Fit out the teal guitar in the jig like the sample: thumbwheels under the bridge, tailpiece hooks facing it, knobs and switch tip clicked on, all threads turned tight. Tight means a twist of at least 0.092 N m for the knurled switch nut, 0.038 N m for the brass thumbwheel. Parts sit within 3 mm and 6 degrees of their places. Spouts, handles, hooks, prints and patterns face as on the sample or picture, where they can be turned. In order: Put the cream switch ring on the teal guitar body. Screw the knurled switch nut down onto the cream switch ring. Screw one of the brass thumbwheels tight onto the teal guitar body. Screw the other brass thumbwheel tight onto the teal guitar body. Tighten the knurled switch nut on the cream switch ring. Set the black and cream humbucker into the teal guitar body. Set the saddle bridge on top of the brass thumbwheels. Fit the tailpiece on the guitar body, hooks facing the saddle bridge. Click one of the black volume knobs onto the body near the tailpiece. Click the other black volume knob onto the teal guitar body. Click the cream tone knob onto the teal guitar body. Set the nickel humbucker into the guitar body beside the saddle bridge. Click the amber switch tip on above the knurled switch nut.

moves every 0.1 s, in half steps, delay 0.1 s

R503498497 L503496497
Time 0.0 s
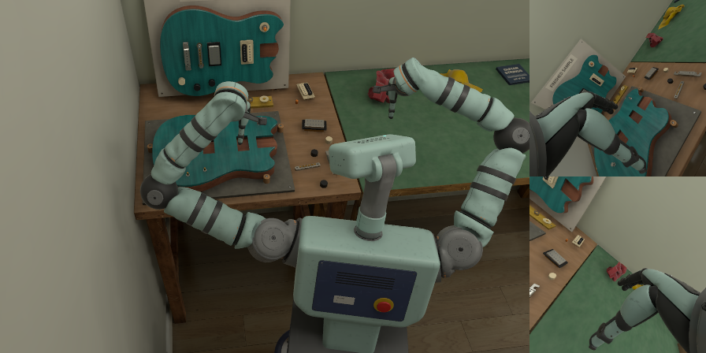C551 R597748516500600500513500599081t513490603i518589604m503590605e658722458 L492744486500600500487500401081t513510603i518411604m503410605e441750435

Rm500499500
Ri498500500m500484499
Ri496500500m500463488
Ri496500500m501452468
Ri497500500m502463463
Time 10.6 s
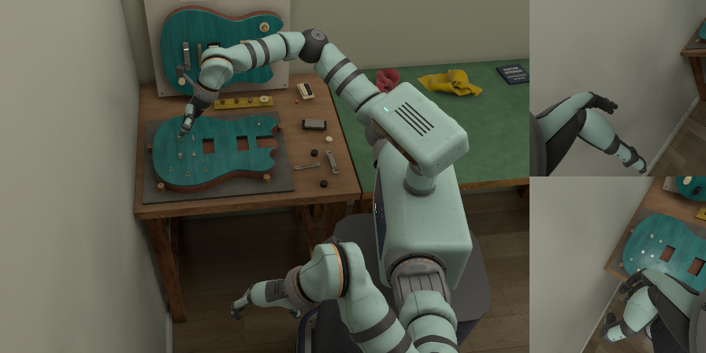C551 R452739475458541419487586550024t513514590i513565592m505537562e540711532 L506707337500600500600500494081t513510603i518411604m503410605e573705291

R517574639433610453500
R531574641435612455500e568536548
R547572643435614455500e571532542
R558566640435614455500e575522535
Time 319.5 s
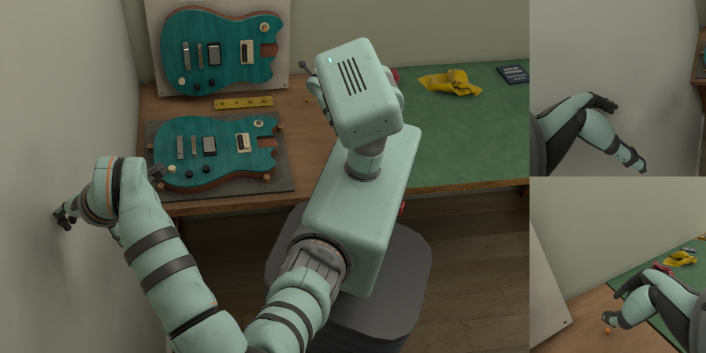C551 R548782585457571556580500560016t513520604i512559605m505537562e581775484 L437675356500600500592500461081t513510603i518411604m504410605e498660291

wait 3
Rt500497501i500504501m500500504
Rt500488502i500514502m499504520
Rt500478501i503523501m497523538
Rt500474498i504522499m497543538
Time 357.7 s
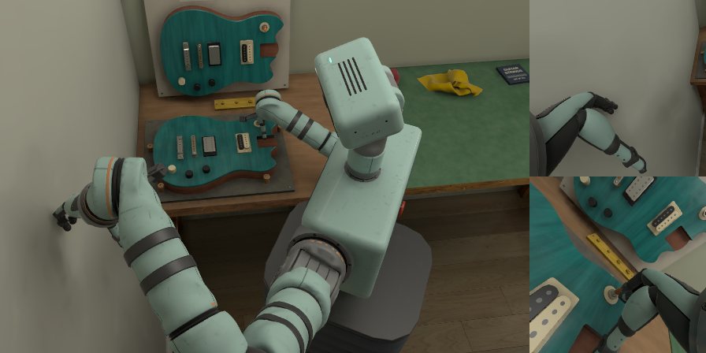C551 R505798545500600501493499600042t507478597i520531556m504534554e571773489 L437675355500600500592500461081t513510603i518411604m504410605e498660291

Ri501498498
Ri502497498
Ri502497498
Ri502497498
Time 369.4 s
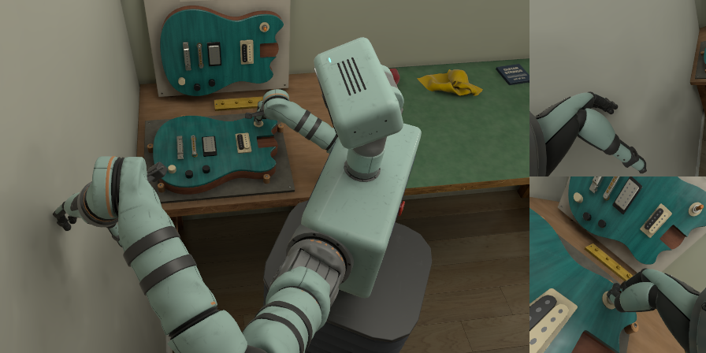C551 R504796545485599502492496600000t529554585i517535553m504534553e577773489 L437675356500600500592500461081t513510603i518411604m504410605e498660291

hold
hold
R501498501
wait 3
R503500500
R503502500
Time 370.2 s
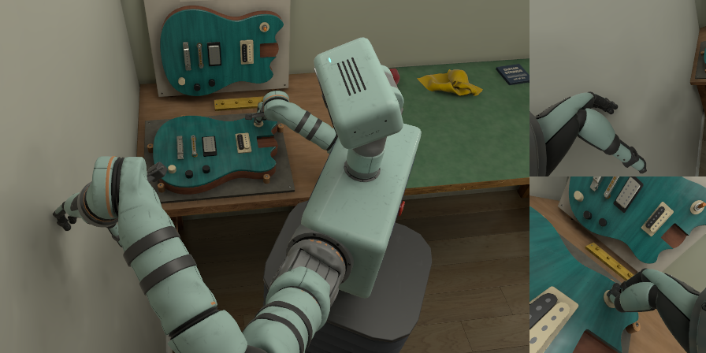C551 R504797545484599502492496600000t529554585i517535553m504534553e577773489 L437675356500600500592500461081t513510603i518411604m504410605e498660291

hold
R500500500
R500502500
Rt500501501
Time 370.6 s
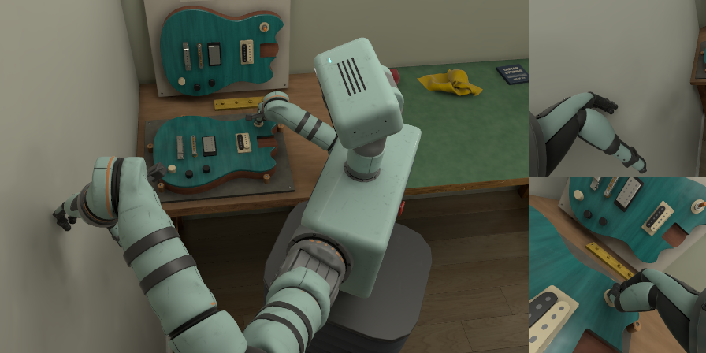C551 R504798545485599502492496600000t529555585i517535553m504534553e578773489 L437675356500600500592500461081t513510603i518411604m504410605e498660291

R500502500
R500504500
R500506500i500501500
R501508501
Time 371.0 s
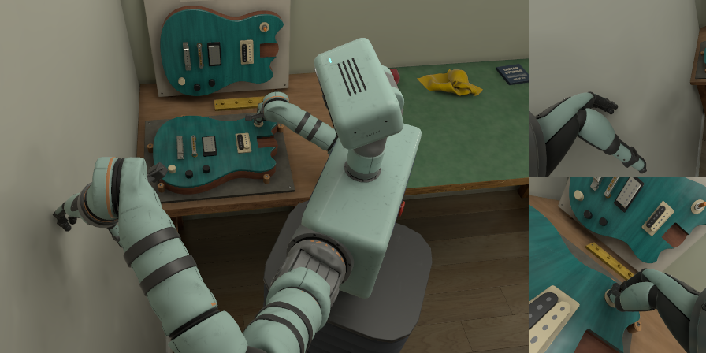C551 R503798545484599503492496600000t529555586i517535553m504534553e577773489 L437675355500600500592500461081t513510603i518411604m504410605e498660291

R501508501t500500499
hold
hold
hold
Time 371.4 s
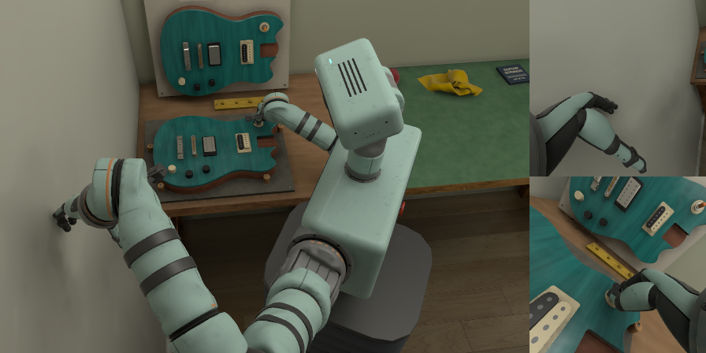C551 R503798545484599503492496600000t529555586i517536553m504534553e578773489 L437675355500600500592500461081t513510603i518411604m504410605e498660291

R501510501i500499500
hold
R501512501
R501514501
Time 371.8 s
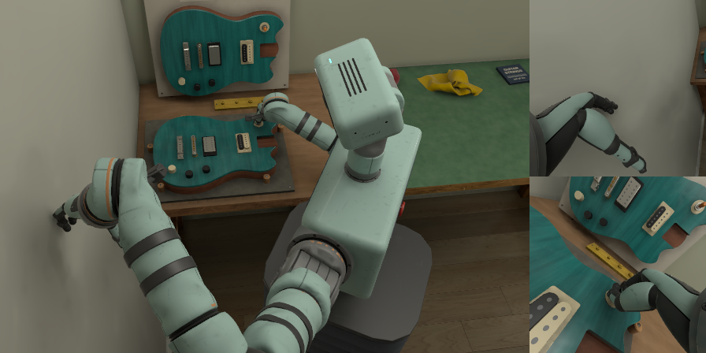C551 R503798545484599503492496600000t529555586i517535554m504534553e578773489 L437675355500600500592500461081t513510603i518411604m504410605e498660291

Ri501500500
R503516503
hold
hold
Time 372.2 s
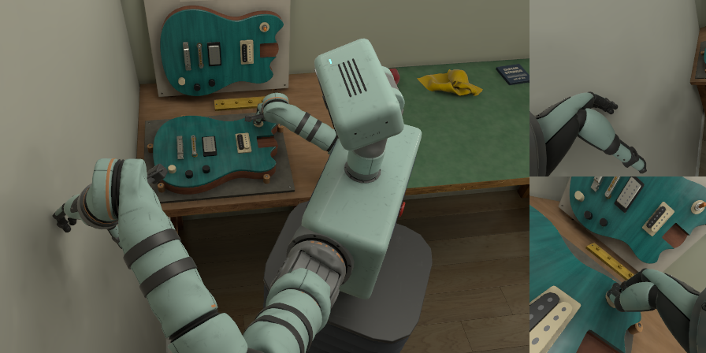C551 R503798545484599504492495600000t529555586i517535554m504534553e578773489 L437675355500600500592500461081t513510603i518411604m504410605e498660291

R504516501
R504518501
R504520501
R503518503
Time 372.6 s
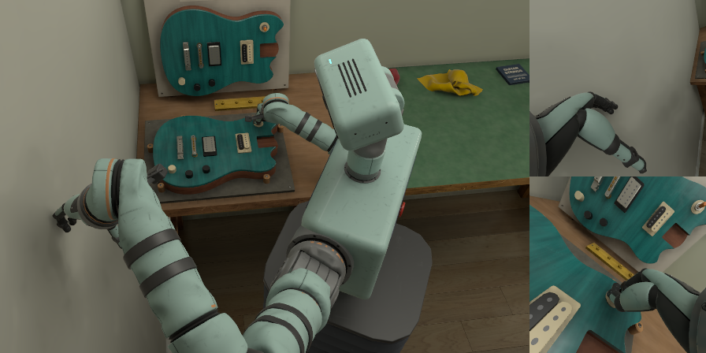C551 R503799545484599503492495600000t529555586i518535553m504534553e578773489 L437675355500600500592500461081t513510603i518411604m504410605e499660291

hold
R504516504
hold
Ri499500500
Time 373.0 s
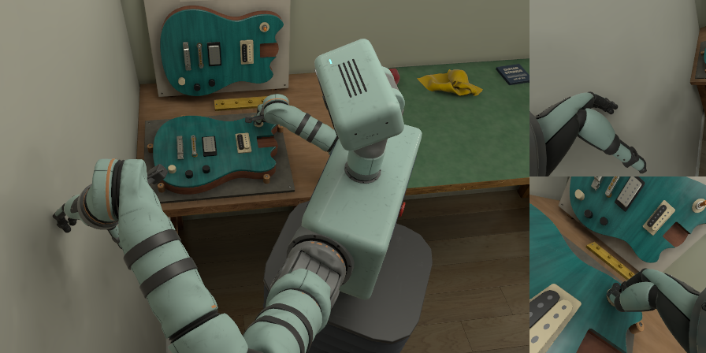C551 R503799545484599504492495600000t529555586i518535553m504534553e578773489 L437675355500600500592500461081t513510603i518411604m504410605e499660291

hold
hold
R501512501
R501506501
R501500501i501500501
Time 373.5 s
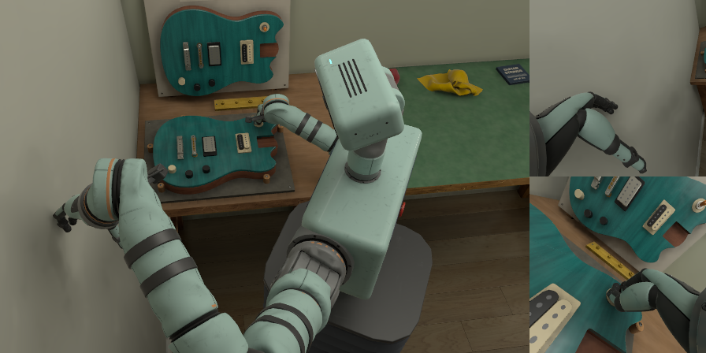C551 R503799545484599504492495600000t529555586i517535553m504534553e578773489 L437675355500600500592500461081t513510603i518411604m504410605e499660291

R500492500
R500482500
R503472500
R501458499
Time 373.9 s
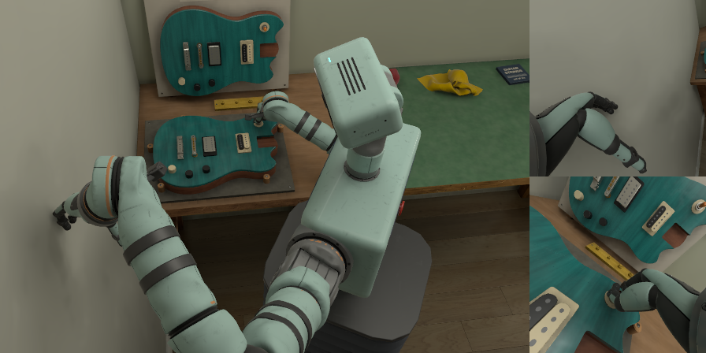C551 R503797545484599502492496600000t529555586i518535554m504534553e577774488 L437675356500600500592500461081t513510603i518411604m504410605e498660291

R501446499e483496506
R501440499e480496509
R501438501e473498507
R501442501e469500506
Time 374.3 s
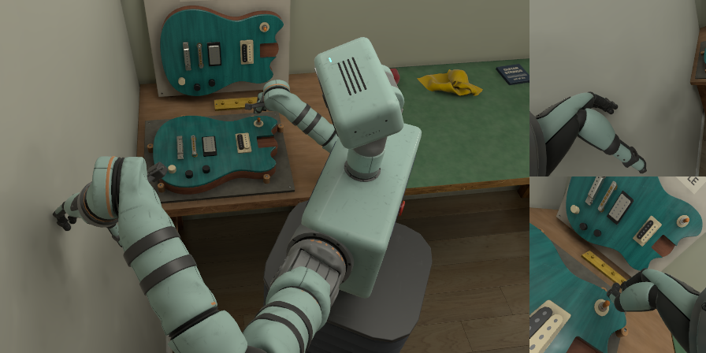C551 R503785545484599502492496600000t529555586i518535554m504534553e574773489 L437675355500600500592500461081t513510603i518411604m504410605e498660291

R500446500e467498504
R500454500e472496503
R503464500e476496501
R503474500e482498501
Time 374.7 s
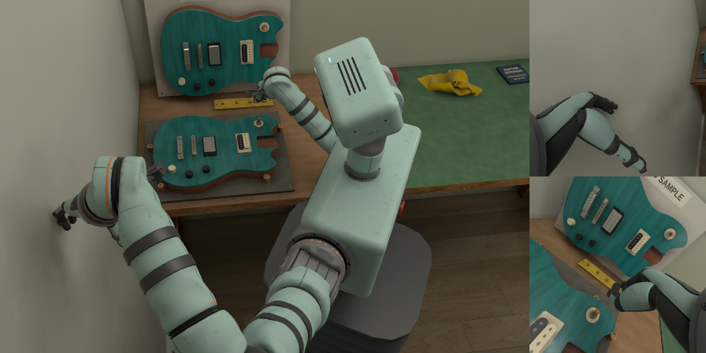C551 R503775545484599502492497600000t529555586i518535554m504534553e567773490 L437675356500600500592500461081t513510603i518411604m504410605e498660291

R501482501e487500501
R500490500e493498501
Re499500501
hold
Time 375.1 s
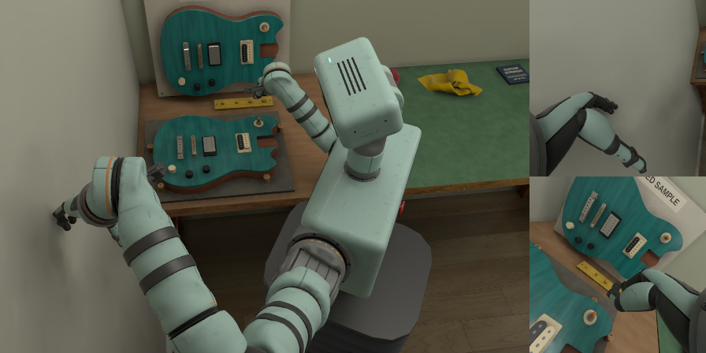C551 R503772545484599502492496600000t529555586i518535554m504534553e564773490 L437675356500600500592500461081t513510603i518411604m504410605e498660291

hold
hold
Rt499495505i499496510m500499504
Rt496478516i500501534m500500520
Rt491457520i501525550m500522544
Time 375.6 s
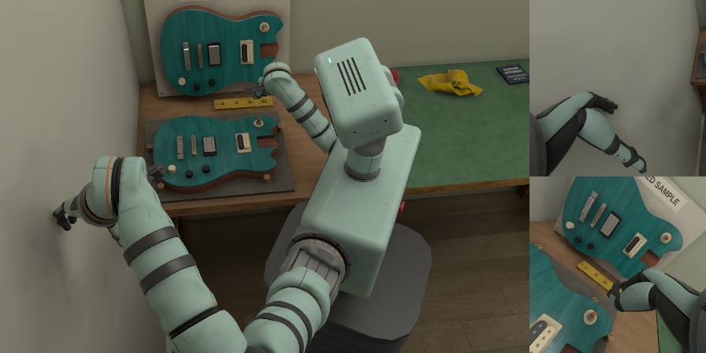C551 R503772545484599502492496600000t529554586i517534555m504534554e564773491 L437675356500600500592500461081t513510603i518411604m504410605e498660291

Rt490445514i501552543m499550547
Rt487456504i499552523
Rt489472498i501534502m499536510
Rt493487497i500515497m500519500
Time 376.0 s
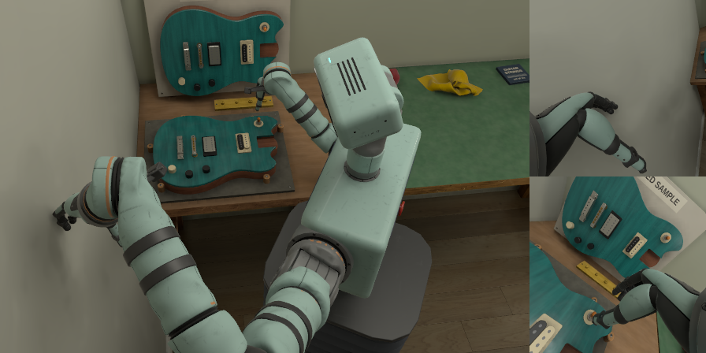C551 R503772545484599502492496600057t520503606i518574608m504570605e564773491 L437675356500600500592500461081t513510603i518411604m504410605e498660291

hold
hold
hold
hold
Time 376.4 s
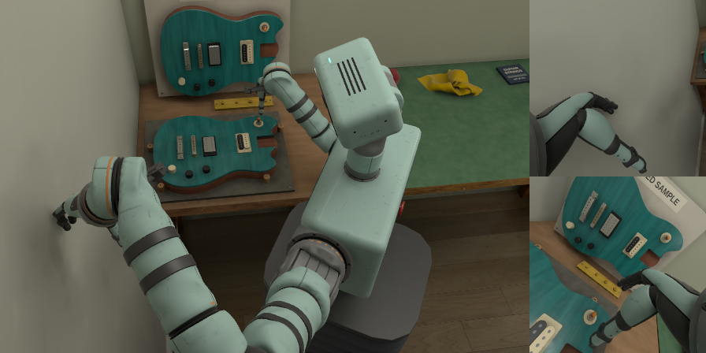C551 R503772545484599502492496600081t513490604i518588605m504589605e564773491 L437675356500600500592500461081t513510603i518411604m504410605e498660291

hold
hold
hold
hold
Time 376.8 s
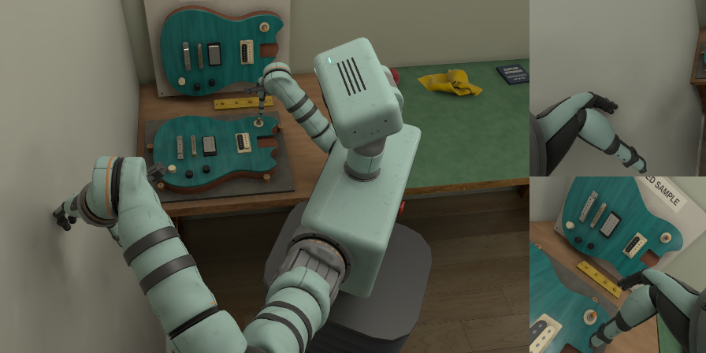C551 R503772545484599502492496600081t513490603i518588605m504589605e564773491 L437675356500600500592500461081t513510603i518411604m504410605e498660291

hold
hold
hold
hold
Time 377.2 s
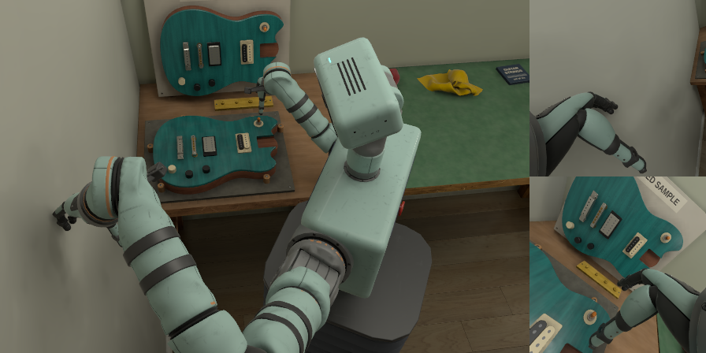C551 R503772545484599502492496600081t513490603i518588605m504589605e564773491 L437675356500600500592500461081t513510603i518411604m504410605e498660291

done
